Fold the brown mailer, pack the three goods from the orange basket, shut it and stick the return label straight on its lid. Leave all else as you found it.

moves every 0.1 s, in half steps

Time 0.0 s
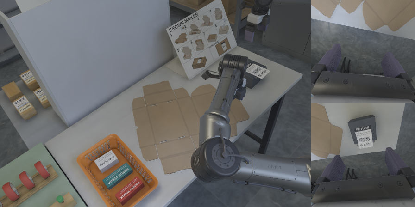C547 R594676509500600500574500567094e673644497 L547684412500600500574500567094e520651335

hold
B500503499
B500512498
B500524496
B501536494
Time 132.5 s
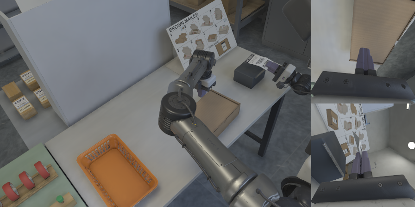C547 R608708494426476562519403484000e698710406 L526702446500600500573500431000e498644371

R498500500e513474519
Re516468523
Re516464525
Re514458527
Re514454529
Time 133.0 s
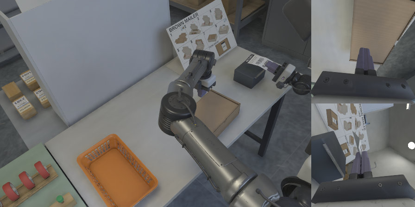C547 R608708494426476562519403484000e702702412 L526702446500600500573500431000e498643371

Re512452533
R496500496e508460529
R466498474498502498500e494502506
R432498451496504494500e474556476
R411498436494504494500e457586459
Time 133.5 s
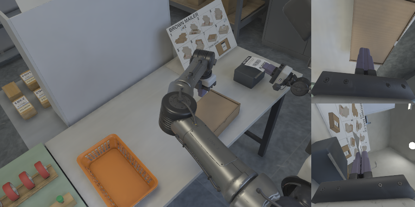C547 R601707489426478564517402485000e701700415 L527702447500600500573500431000e498644371

R411496434494504494500e452574471
R413494436496506494500e456540501
R416494440495506492500e458516523
R417498438493504492500e454508529
R417502432493502490500
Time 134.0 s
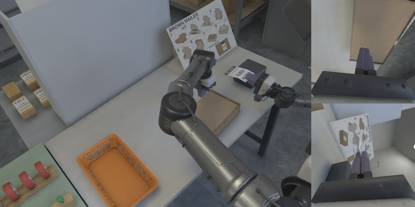C547 R578706472428485568511401490000e688711415 L526702447500600500573500431000e498643371

R420504425491500489500
R424504423487500487500
R426504423487500485500
R426504423487500485500
R426506423487498485500e420528508
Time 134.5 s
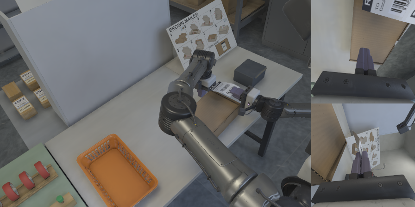C547 R557707452428501570499400501000e672717419 L526702447500600500573500431000e498643371

R426506421485498485500e412530502
R426504423487500487500e405532491
R431504429487500487500
R457504455
R485502483
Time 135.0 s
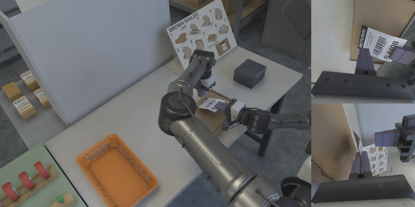C547 R540708434429517568488401512000e650724417 L526702446499600500573500431000e498643371

hold
hold
hold
hold
hold
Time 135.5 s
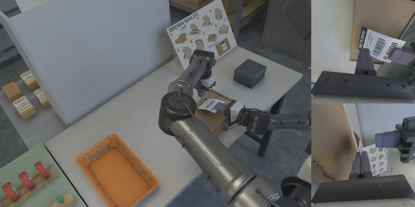C547 R540709434429517568488401512000e650725417 L526702446499600500573500431000e498643371

R500500500
hold
hold
hold
R500528498491500491500 L500538500
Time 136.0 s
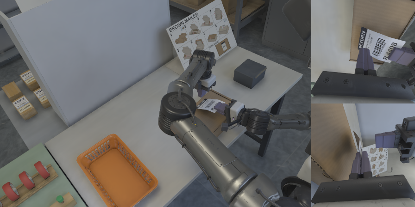C547 R540709433429518568487402512000e649725417 L526703447500600500573501431000e498643371

R502556496483500481500 L500572498500502500500
R502558496485500485500 L500560498
R502544498491500491500 L500526498
R500524500 L500536502
L498564502
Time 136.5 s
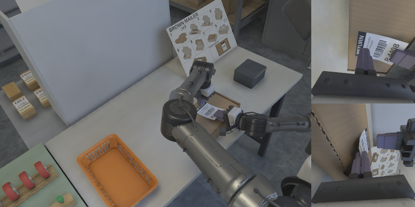C547 R540720433431531566478405521000e650725415 L526717446500600500572500431000e499652371

L502562500
L500540498
L500518500
R500500502500500500514 L498512500
R500498500
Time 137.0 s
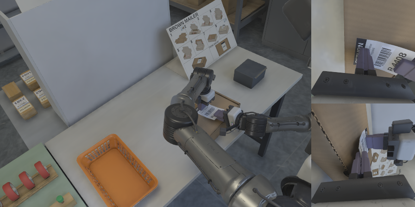C547 R540720433431531566478405521000e650725415 L526723446500600500572501431000e500657372

R502496500
R500494500
R502494498
R502494498
R508492493
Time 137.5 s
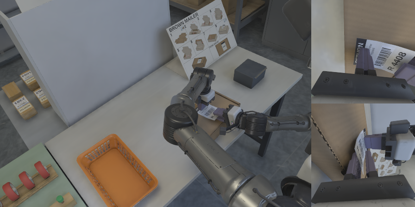C547 R540719433431531566478405521014e650725416 L526723446500600500572501431000e500657372

R534482470
R563472451500500500516 L500510498
R575474489e565482511 L504500494e498490500
R571482545e579456536 L511488487
R560486586 L526486476
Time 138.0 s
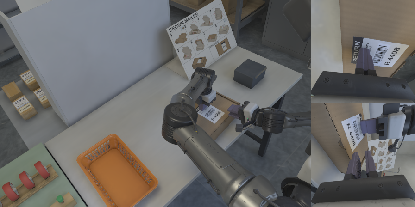C547 R556713434431531566478405521017e663722418 L528722445500600500572501431000e499655371

R547486597 L536494467
R537488600 L528512472
R531490598 L515522485
R535488600 L504516496
R543482597500500500530 L504508498
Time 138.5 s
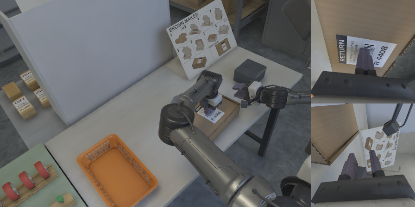C547 R565710460431531566478405521034e678706428 L533724440499600501572501431000e497655370

R558474582 L508498493
R571466567 L513486487
R580460554 L526486474
R578458547 L536494465e492484495
R548472527 L530512472
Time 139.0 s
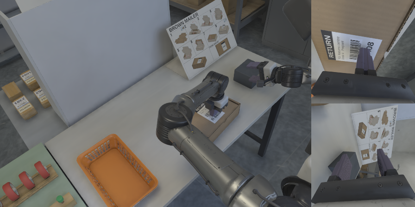C547 R584700476431531566478405521060e695686430 L539722434499600501572501431000e496652369

R517490509 L515522485
L504518494
L498502496500500500540
L493474490500500500540
L485442483500500500540
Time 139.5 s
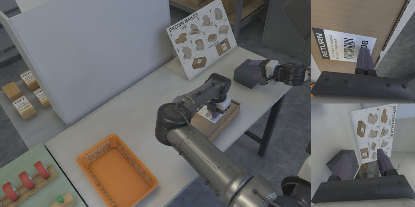C547 R585700476431531566478405521060e697683430 L539720432500600501572501431000e495652368

L466434468500500500540
L451446453498500500540e447458456
L446456444498500500540e442460446
L446458442500500500540e442466440
L446458442e448470442
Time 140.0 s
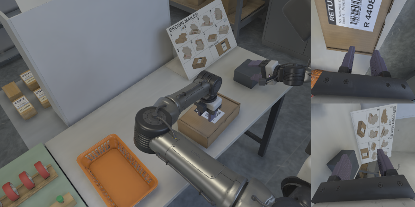C547 R585700476431531566478405521060e697684430 L526707419499600501572501431043e481642356

R500500502 L448460448e454474443
L468476468498500498500e471484462
L489490489
L502500500
hold
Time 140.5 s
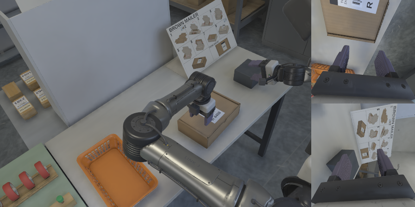C547 R585700477431531566478405521060e697683430 L521702413500600500572500431060e475638348

hold
hold
L498500500
hold
hold
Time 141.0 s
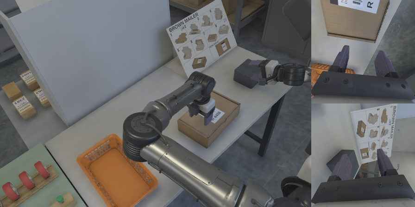C547 R585700477431531566478405521060e697683430 L521702413500600500572500431060e475638348

hold
hold
hold
hold
hold
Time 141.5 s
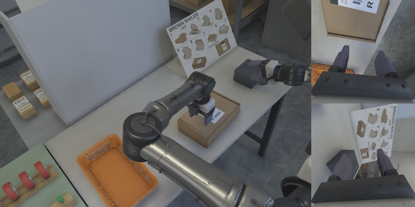C547 R585700476431531566478405521060e697683430 L521702413500600500572500431060e475638348

done
